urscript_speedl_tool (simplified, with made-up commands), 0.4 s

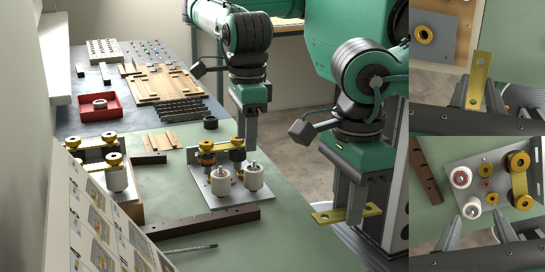R 72 386 818, 0 100 -1, -18 1 98, 50. L 194 380 556, 0 100 0, -27 0 96, 25. Base. Camera 504, -1 42 91, 100 3 0

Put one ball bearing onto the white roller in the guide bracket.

right: speedl(in_tool([0.056, 0.054, 0.011, 0.00, 0.00, 0.00]), a=5)
right: rq_move(139)
left: speedl(in_tool([0.002, 0.000, 0.001, 0.00, 0.00, 0.00]), a=5)
left: rq_move(216)
set_base([0.000, 0.000, 0.000])
